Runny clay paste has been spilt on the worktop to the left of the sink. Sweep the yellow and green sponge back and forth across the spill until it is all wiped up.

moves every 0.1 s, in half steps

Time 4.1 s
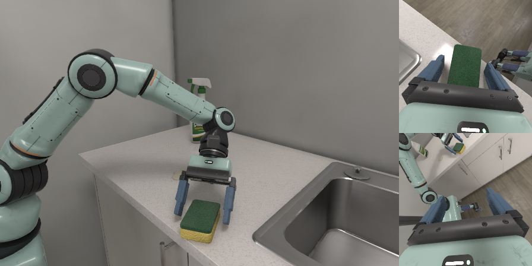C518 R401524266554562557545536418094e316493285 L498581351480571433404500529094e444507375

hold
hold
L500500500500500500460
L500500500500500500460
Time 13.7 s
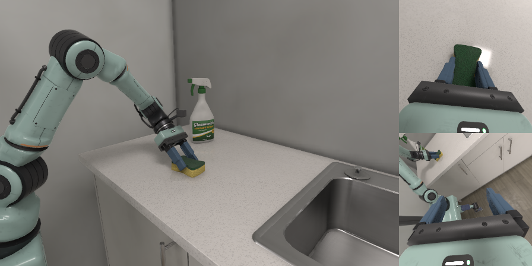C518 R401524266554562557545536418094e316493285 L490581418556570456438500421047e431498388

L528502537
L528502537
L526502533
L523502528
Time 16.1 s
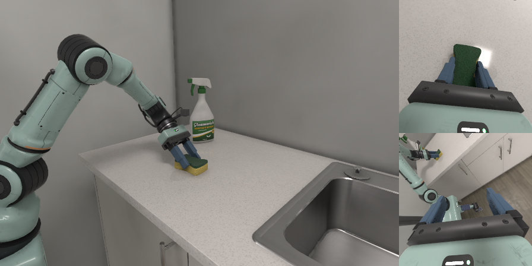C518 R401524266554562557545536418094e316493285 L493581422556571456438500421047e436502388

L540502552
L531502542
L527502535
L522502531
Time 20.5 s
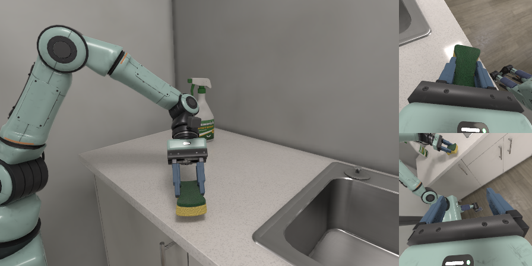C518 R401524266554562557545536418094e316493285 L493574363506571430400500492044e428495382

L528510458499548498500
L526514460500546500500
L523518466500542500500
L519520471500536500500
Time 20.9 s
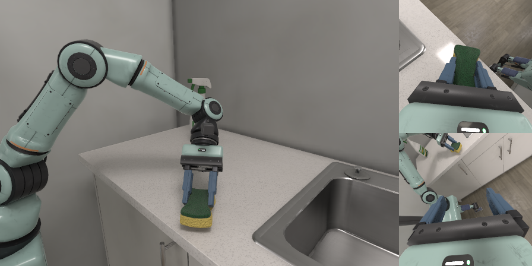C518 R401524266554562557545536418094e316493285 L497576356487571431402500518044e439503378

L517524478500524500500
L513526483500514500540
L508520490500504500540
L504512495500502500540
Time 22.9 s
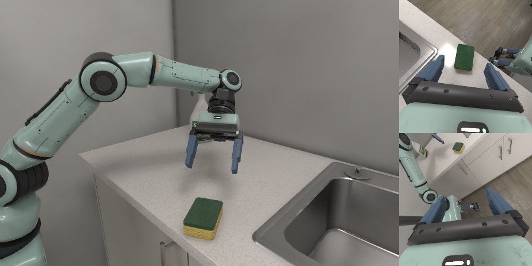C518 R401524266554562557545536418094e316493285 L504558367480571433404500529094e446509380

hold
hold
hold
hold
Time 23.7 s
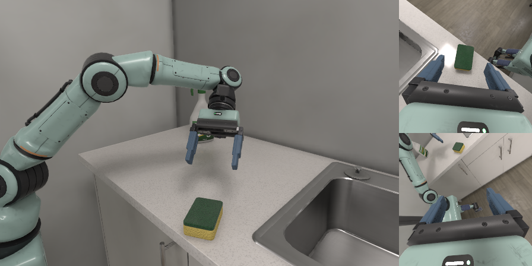C518 R401524266554562557545536418094e316493285 L504557367479571432404500529094e446509380

hold
hold
hold
hold
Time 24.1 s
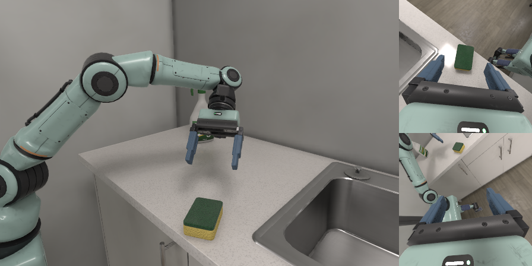C518 R401524266554562557545536418094e316493285 L504557367479571432404500529094e446509380

hold
hold
hold
hold
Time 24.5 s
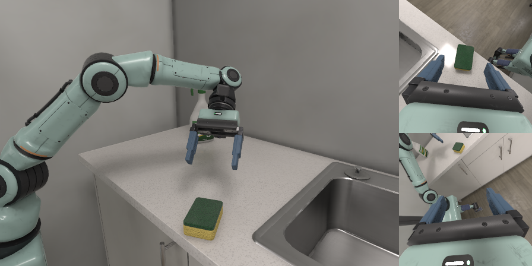C518 R401524266554562557545536418094e316493285 L504557367479571432404500529094e446509380

done
